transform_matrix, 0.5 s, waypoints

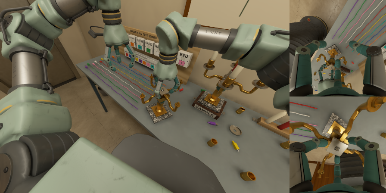R 429 105 181, -1 -4 -100, -59 -81 3, 61, tips 0 -37 138, 35 18 146, -35 18 146. L 413 309 279, 0 0 -100, 67 74 0, 67, tips 0 42 147, 36 -21 147, -36 -21 147. Base. Camera 97 37 499, 61 30 -73, 44 -90 0
right matrix: 0.811 -0.585 -0.007 0.429 -0.585 -0.810 -0.036 0.105 0.015 0.033 -0.999 0.181; gripper: 0.061; thumb: 0.000 -0.037 0.138; index: 0.035 0.018 0.146; middle: -0.035 0.018 0.146
left matrix: -0.739 0.674 0.005 0.413 0.674 0.739 0.001 0.309 -0.003 0.004 -1.000 0.279; gripper: 0.067; thumb: 0.000 0.042 0.147; index: 0.036 -0.021 0.147; middle: -0.036 -0.021 0.147
base: 0.000 0.000 0.000

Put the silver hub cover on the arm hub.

right matrix: 0.811 -0.585 -0.009 0.429 -0.585 -0.810 -0.039 0.104 0.016 0.037 -0.999 0.192; thumb: 0.000 -0.041 0.137; index: 0.032 0.019 0.140; middle: -0.033 0.018 0.140
left matrix: -0.739 0.674 0.004 0.413 0.674 0.739 0.000 0.310 -0.003 0.003 -1.000 0.278; gripper: 0.068; middle: -0.037 -0.021 0.147
